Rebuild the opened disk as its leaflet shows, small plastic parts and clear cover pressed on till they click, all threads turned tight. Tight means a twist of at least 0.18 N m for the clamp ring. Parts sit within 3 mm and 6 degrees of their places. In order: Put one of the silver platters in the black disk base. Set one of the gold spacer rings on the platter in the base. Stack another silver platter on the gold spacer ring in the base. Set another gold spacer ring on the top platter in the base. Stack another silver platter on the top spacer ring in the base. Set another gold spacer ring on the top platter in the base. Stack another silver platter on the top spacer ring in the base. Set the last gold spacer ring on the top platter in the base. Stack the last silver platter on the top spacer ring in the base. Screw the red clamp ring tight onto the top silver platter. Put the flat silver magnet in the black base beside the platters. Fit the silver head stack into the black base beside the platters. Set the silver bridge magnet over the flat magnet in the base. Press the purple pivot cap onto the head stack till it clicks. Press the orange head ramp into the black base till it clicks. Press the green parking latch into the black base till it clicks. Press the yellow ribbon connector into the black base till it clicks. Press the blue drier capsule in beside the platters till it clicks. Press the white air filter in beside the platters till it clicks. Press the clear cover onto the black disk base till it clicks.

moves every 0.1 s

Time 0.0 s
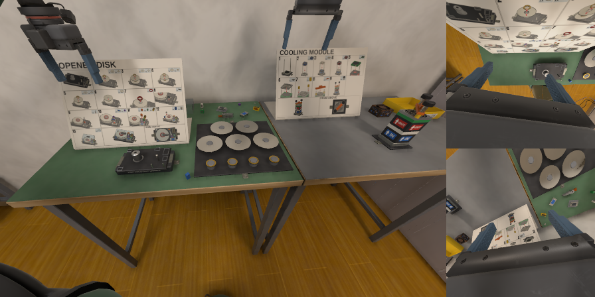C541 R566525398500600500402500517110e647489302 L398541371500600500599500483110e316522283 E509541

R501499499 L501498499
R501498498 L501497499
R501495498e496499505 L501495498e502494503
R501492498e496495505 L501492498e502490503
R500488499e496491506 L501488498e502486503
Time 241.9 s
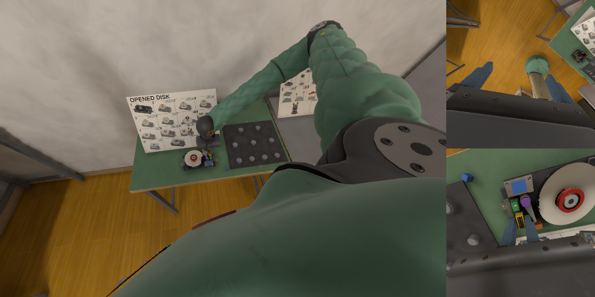C558 R485684358500600500401500487019e588567395 L330535274500600500586500551110e325517153 E468558

R501487500
R505482496500505500500
R512480489500511500500
R520483478500519500500e517500495
R529487469500528500500e525507491
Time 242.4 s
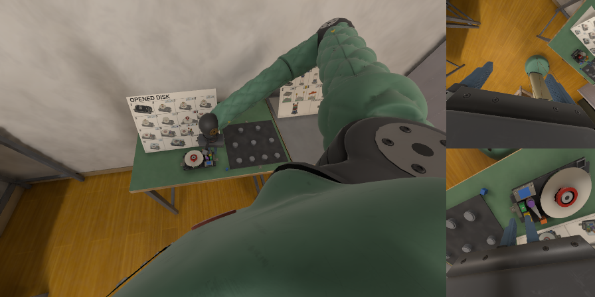C558 R490676352500600501400500507019e594565394 L330535274500600500586500551110e325518153 E468558

R533494464500532500500e528513489
R533501464500531500500e525517488
R529507468499529500500e520517489
R522513476499525500500
R514516485500520500500
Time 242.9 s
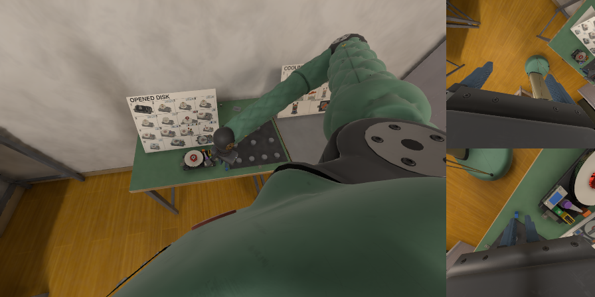C558 R503679337500600500417500556019e607573387 L330535274500600500586500551110e325517154 E468558

R508518492500516500500
R504515497500511500500
R502510499500507500500
R502505498
hold
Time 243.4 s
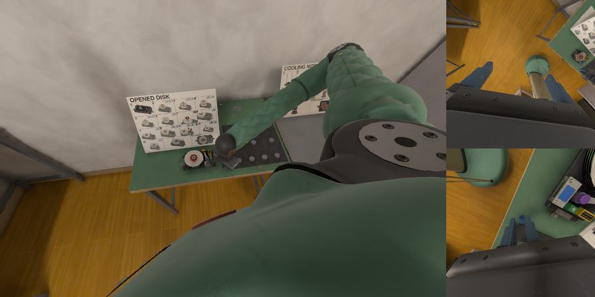C558 R505685335500600500426500567019e608579385 L330535274500600500586500551110e325517153 E468558

hold
R501499500
hold
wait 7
R501503500500501500505
R501506500
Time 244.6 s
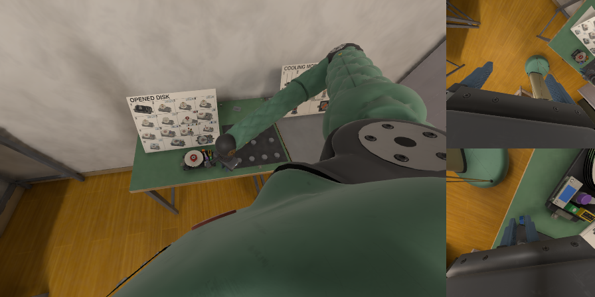C558 R505686335500600500426500568019e608579385 L330535274500600500586500551110e325517154 E468558

R501509500500501501500
R502509499
R502509499
R501508499
R501506500e492502502
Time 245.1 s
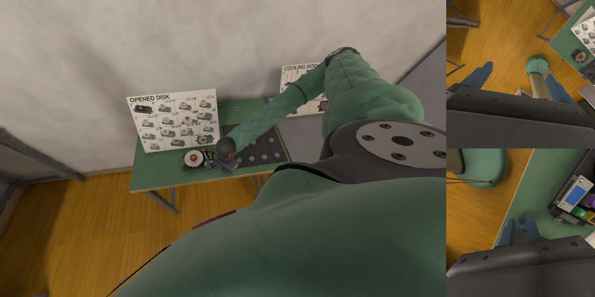C558 R505691335500600500427500568024e607582385 L330535274500600500586500551110e325517153 E468558

R501504500
R501502500
hold
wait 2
R501499500500500500476
hold
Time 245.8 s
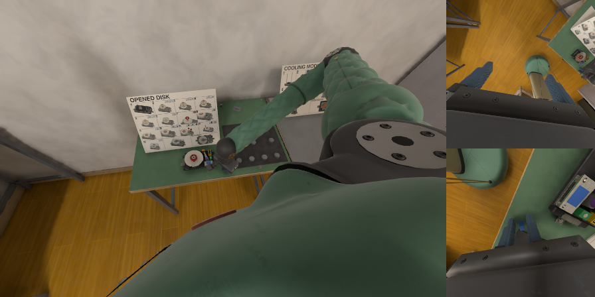C558 R505692335500600500427500568024e606582385 L330535274500600500586500551110e325517153 E468558

hold
hold
R502499499
hold
R502497499
R501492500
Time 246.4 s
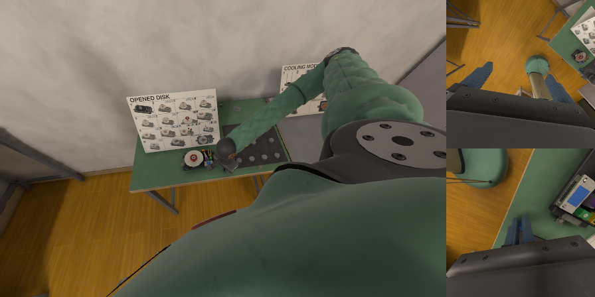C558 R505691335500600500427500568008e607582385 L330535274500600500586500551110e325517153 E468558

R500482500500502500500
R497471500500505500500
R490465499500509500500e494489505
R480465500500514500500e482490510
R467471500500517500500
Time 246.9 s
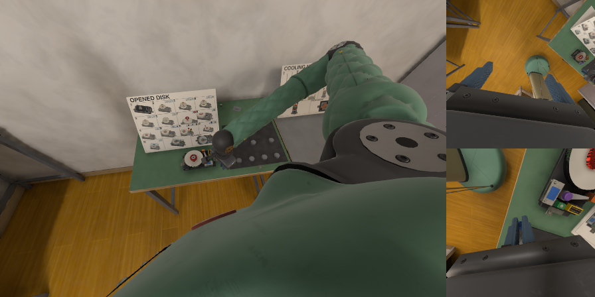C558 R500678335500600500436500577008e605577387 L330535274500600500586500551110e324518154 E468558

R454482501500518500500
R447491501500518500500
R444496501500518500500
R445499501500517500500e443516510
R449499500500516501500e446513507
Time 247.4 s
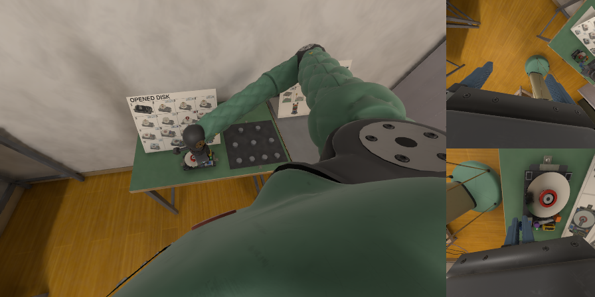C558 R473673336501600500464501593008e580584394 L330535274500600500586500551110e325517153 E468558

R454500500501515501500e452512505
R462503500501513501500e461514501
R472506501500510501500e471512499
R482508501500507501500
R491509500500504500500
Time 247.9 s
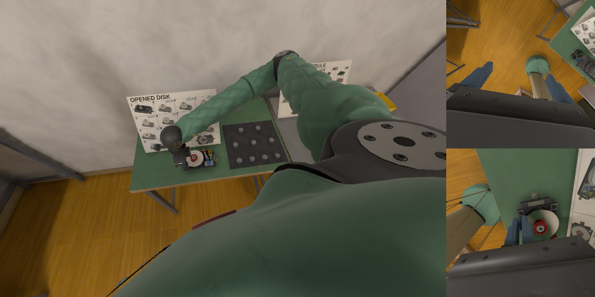C558 R455675337500600500485500599008e563589395 L331535274500600500586500551110e326517153 E468558

R497507500500502500500
R500504500
hold
hold
hold
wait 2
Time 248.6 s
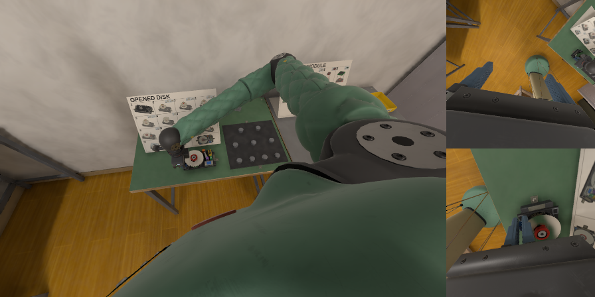C558 R453678337500600500486500599008e561591395 L331535274500600500586500551110e326517153 E468558

hold
R502501499
R502503499500500501500
R502505499
R502507500
R502507499
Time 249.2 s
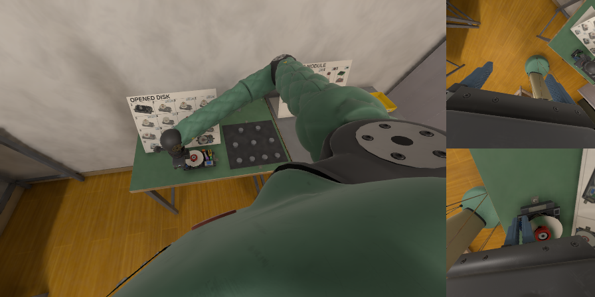C558 R454680337499600500486500599008e562592394 L331535274500600500586500551110e325517153 E468558

R501507499
R501505499
R501504500
R501503500
R501503500
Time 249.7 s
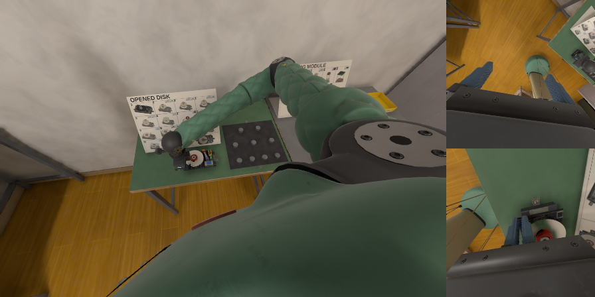C558 R454683337500600500486500599008e562594393 L331535274500600500586500551110e326517153 E468558

R502504500
R502505500
R502507499
R501510499
R501513500
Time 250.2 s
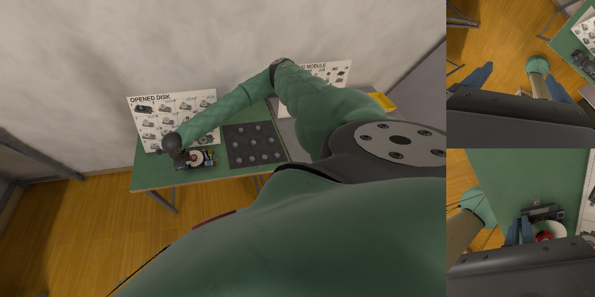C558 R453685338500600501486499599008e561595394 L331535274500600500586500551110e325517154 E468558

R502514500
R502514500
hold
hold
hold
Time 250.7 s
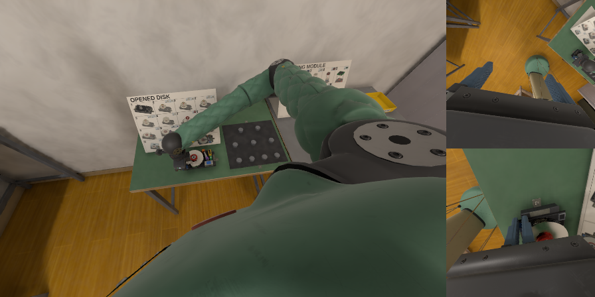C558 R453686338500600500486500599008e561596394 L330535275500600500586500551110e325517155 E468558

R502506500
R502503500
R502501500
R502499500
hold
R502498500
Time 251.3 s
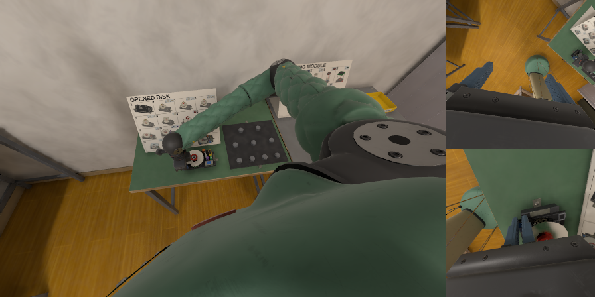C558 R454685337499600500486500599008e562596393 L331535274500600500586500551110e326517154 E468558

hold
hold
hold
R502498500500500500510
R502498500500500500505
hold
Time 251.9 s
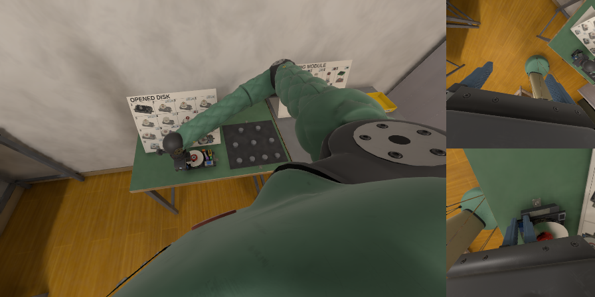C558 R454685337499600500486500599013e562596393 L331535274500600500586500551110e326517153 E468558

hold
hold
R501497499
R501493499500500499500e493495502
R501487499e494492503
R504481503501503500500e501491503
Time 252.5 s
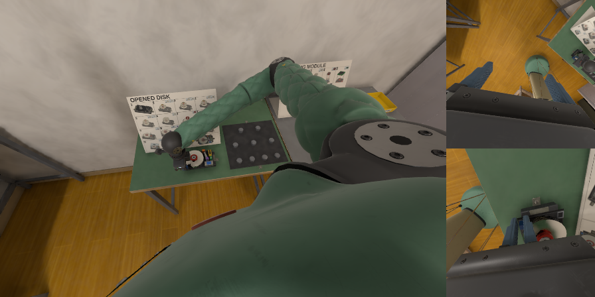C558 R454683337500600500486500599013e561594394 L331535274500600500586500551110e325517153 E468558

R510475508501508500500e511489503
R519473515500515500500e524487502
R528475522499523500500e537486500
R536479529500530500500
R540483533500535500500
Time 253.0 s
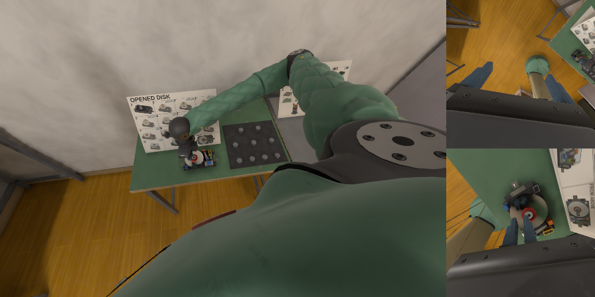C558 R465670346500600500520500598013e579587393 L331535274500600500586500551110e326517153 E468558

R541487534500537500500
R542490537500538500500e552489487
R541492536500537500500e548488486
R540492537500537500500e546487485
R540493538500538500500e544489483
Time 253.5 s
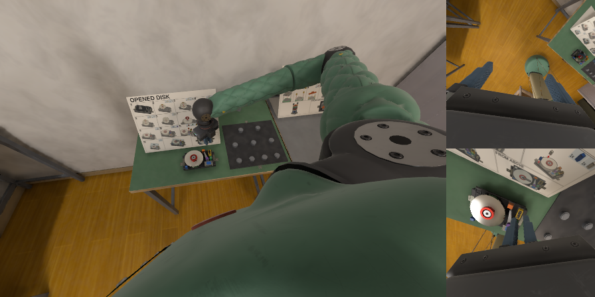C558 R485665365500600500576500565013e606581386 L330535274500600500586500551110e325518153 E468558

R541495539500538500500e541489482
R541497539500537500500e537487483
R539497539500536500500
R537498541500537500500
R534501542500537499500
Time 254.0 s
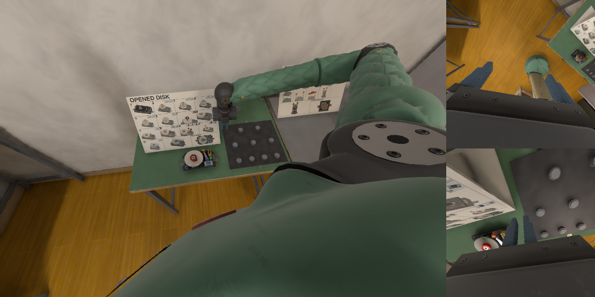C558 R505664386499600500600501501013e627574375 L330535274500600500586500551110e324518153 E468558

R530502545500537499500
R524503549501537500500
R515504551501537500500e497500502
R506506551500537500500e487502509
R498507553500537500500
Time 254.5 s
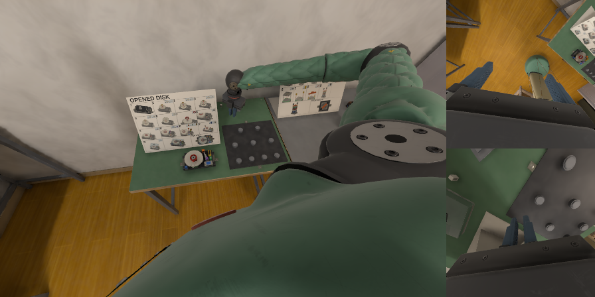C558 R516667411500600499578500438013e630573373 L330535274500600500586500551110e324518153 E468558

R492508552501537500500
R487509550501537500500
R483510548501537500500
R481511547501536500500
R483513542500533500500
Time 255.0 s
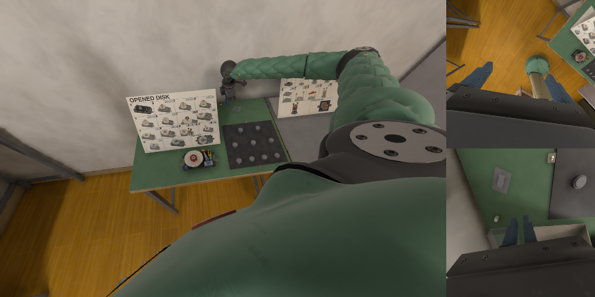C558 R509672438500600500522500402013e616580380 L330535274500600500586500551110e325518153 E468558

R485514536500529500500e463514515
R488516529501524500500
R491516522501518500500
R494515514501512500500
R497511507501507500500
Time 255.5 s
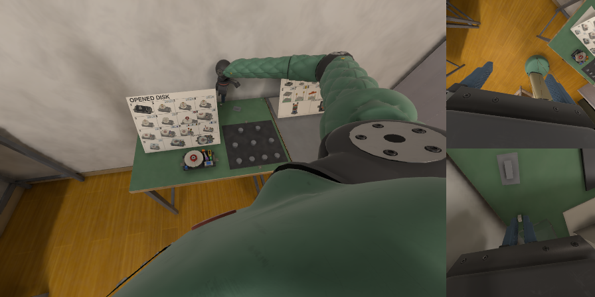C558 R504681452500600500482500402013e604586385 L330535274500600500586500551110e325518152 E468558

R499507502
R501504501
R501501500
hold
hold
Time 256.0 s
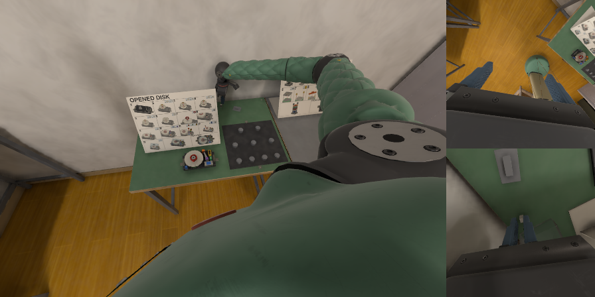C558 R503683453500600500480500402013e602587385 L330535274500600500586500551110e325518153 E468558

hold
hold
hold
R500498499
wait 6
R502503500500498500511
R502507500500497500500
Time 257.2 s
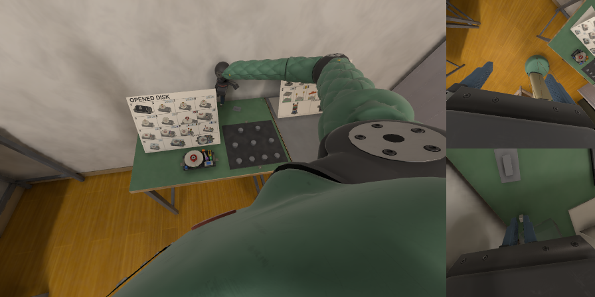C558 R503684453500600500481500402013e602587385 L330535274500600500586500551110e325518153 E468558

R501510500
R501511500
R501511499
R501510499
R500508499
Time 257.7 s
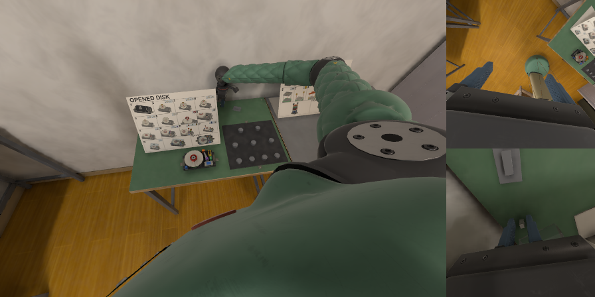C558 R503690453500600500483500402024e601590385 L330535274500600500586500551110e325518152 E468558

R501505499
R501502499
hold
hold
hold
R501499500500500500476
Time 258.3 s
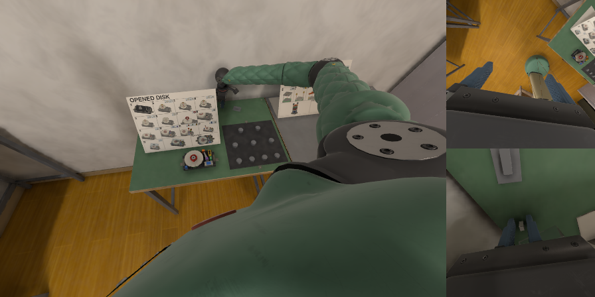C558 R503692453500600500483500402024e600591385 L330535274500600500586500551110e325518153 E468558

hold
hold
hold
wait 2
R501496499
R501492499
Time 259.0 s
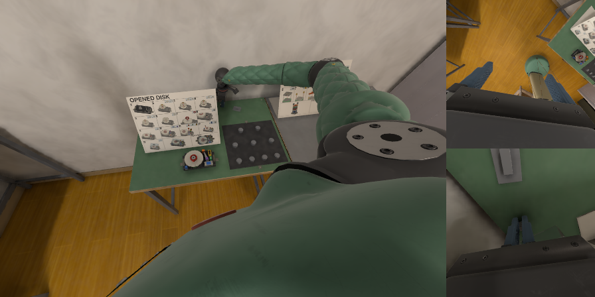C558 R503691453500600500483500402008e600590385 L330535274500600500586500551110e325518152 E468558

R502483498500497500500
R503474496500492500500
R505465490500484500500
R510461481500476500500
R515462472500469500500e524479495
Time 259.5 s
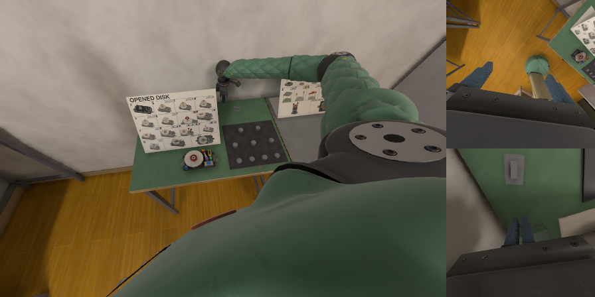C558 R505677449500600501504501400008e607584384 L330535274500600500586500551110e325518152 E468558

R519469463499466500500e527480492
R521475458499465500500e529483489
R522481453499463500500e529486487
R519485451499463500500
R514486449499463500500
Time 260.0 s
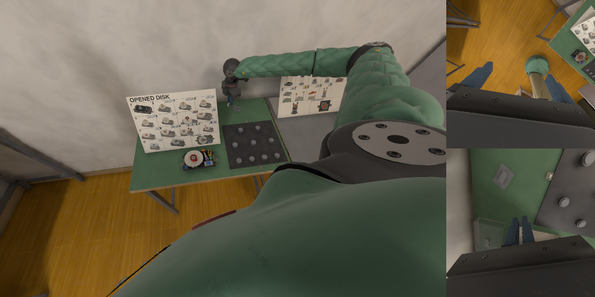C558 R514665428500600501564501423008e625574377 L330535274500600500586500551110e324518153 E468558

R508486447499463500500
R501486447500463500500
R492487449500464500500
R484487451499464500500e493499505
R475488453499463500500e484502511
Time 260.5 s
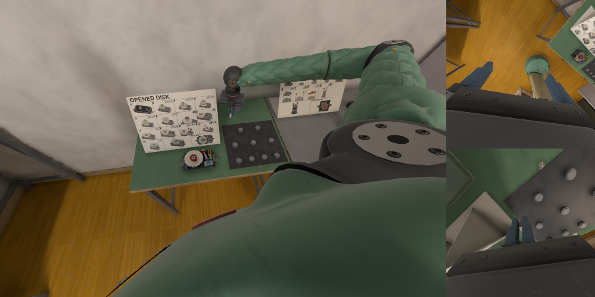C558 R512658401500600500598500480008e631570373 L330535274500600500586500551110e324518153 E468558

R470490457500464500500e477505515
R466494458500464500500e470509518
R462497462500463500500e463510521
R460502465500463500500
R458507466499463500500
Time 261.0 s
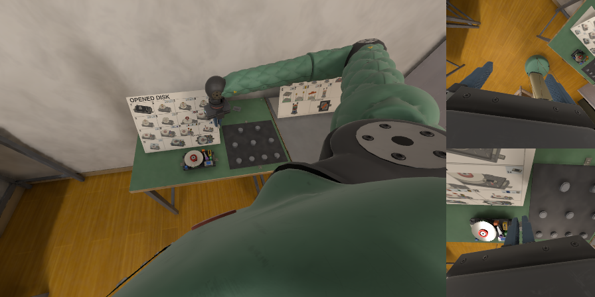C558 R493657380500600500589500545008e617574382 L330535274500600500586500551110e325518153 E468558

R457510469499464500500
R456513472500464500500e446516520
R457516475500464501500e445515517
R456517477500464501500e444514515
R458518479500466501500e446514512
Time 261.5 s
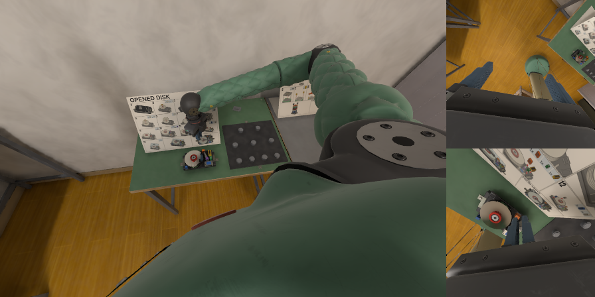C558 R470664367500600500543500591008e591582391 L330535274500600500586500551110e325518153 E468558

R461518480500467501500e447511510
R467517482500471501500
R473516485500475500500
R480515489500480500500
R487514492500486501500
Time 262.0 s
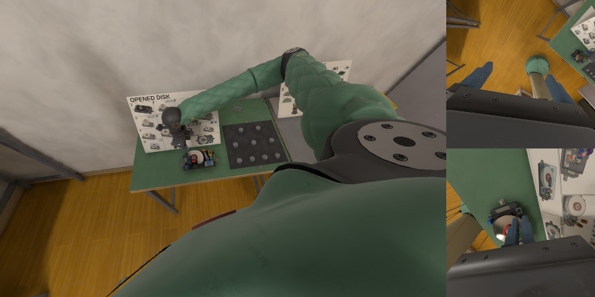C558 R453674358501600500494500600008e570587395 L331535274500600500586500551110e326517153 E468558

R493510496500492501500
R498507499
R500503499
hold
hold
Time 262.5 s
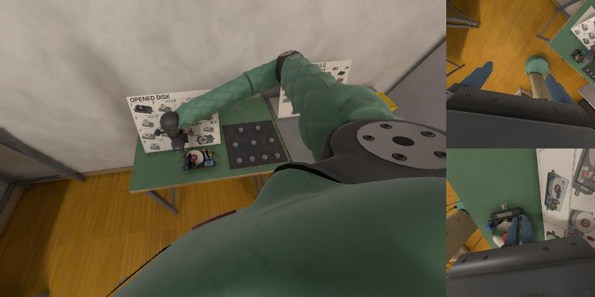C558 R450678357500600500487500599008e567589395 L331535274500600500586500551110e325517153 E468558

hold
R502499500
hold
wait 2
R501501500
R501503500
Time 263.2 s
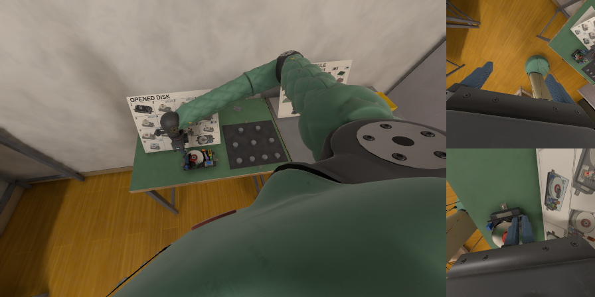C558 R451678358500600500487500599008e567589395 L331535274500600500586500551110e325517153 E468558

R501505500
R501506500
R501507499
R502507499
R502506499
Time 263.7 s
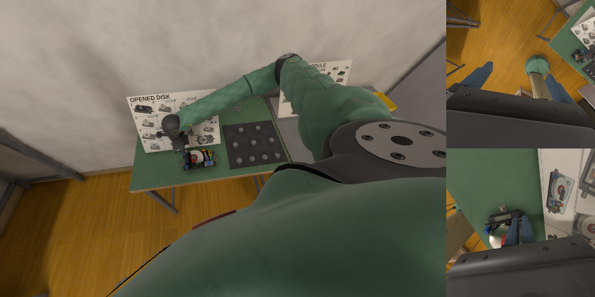C558 R451682358500600500487500599008e566591394 L331535274500600500586500551110e325517153 E468558

R502504500
R501503500
R501503499
R501504499
R502505500
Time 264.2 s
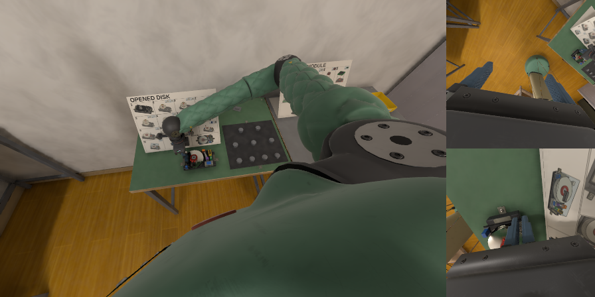C558 R450684357500600500487500599008e566592394 L331535274500600500586500551110e325517153 E468558

R502506500
R502509500
R502512500
R501513500
R502514500
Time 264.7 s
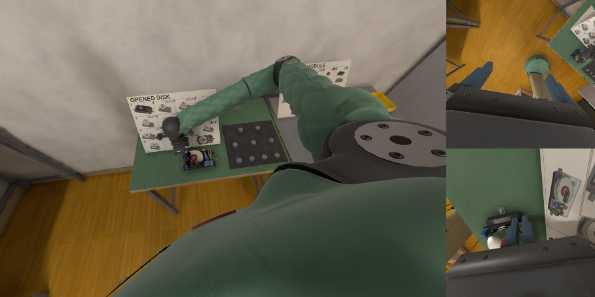C558 R450685358501600500487500599008e565593394 L330535275500600500586500551110e325517154 E468558

hold
R502511500
hold
hold
R502506500e496501500
R502503500
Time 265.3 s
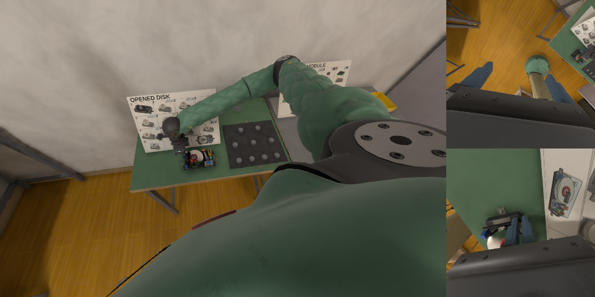C558 R450685358500600500487500599008e565593394 L330535275500600500586500551110e325517154 E468558

R502501500
R502499500
R502498500
hold
hold
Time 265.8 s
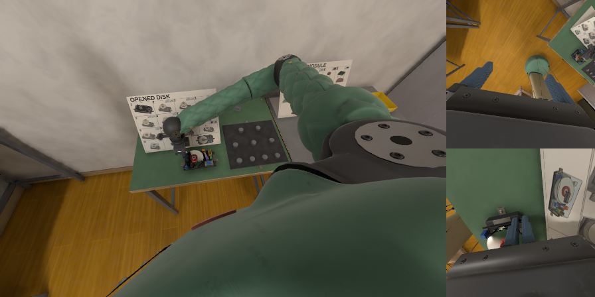C558 R451685357500600500487500599008e566592394 L331535274500600500586500551110e326517153 E468558

hold
hold
R502498500500500500510
R502498500500500500505
hold
hold
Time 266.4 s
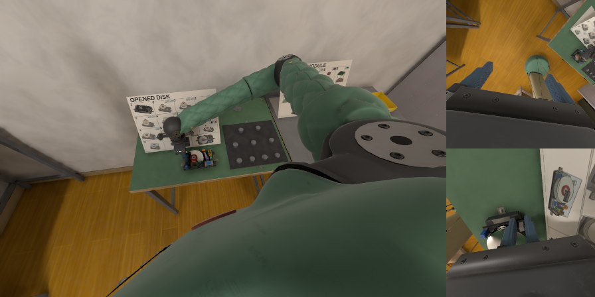C558 R451685358499600500487500599014e566592394 L331535274500600500586500551110e325517153 E468558

hold
hold
hold
R501497500
R501495499
R501490499
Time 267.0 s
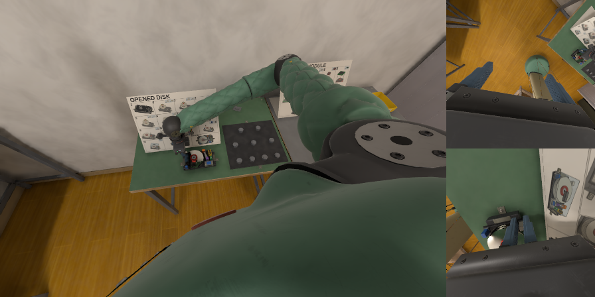C558 R451684357500600500487500599013e566592394 L331535274500600500586500551110e325517153 E468558

R502484500
R502473502
R503464505
R503455511
R505450516e505472506
